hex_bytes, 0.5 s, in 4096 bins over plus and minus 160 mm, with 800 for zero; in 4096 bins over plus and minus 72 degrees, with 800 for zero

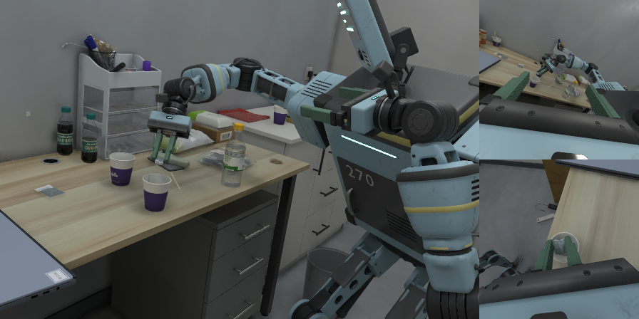R -158 394 1181, -9 77 -63, -99 0 14, 23. L 190 139 884, -67 7 73, 69 -28 66, 110. Camera 547, 4 30 95, 99 -14 0

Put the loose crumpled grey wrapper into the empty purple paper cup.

7927C386880D8147E3CE3800800801800800800000
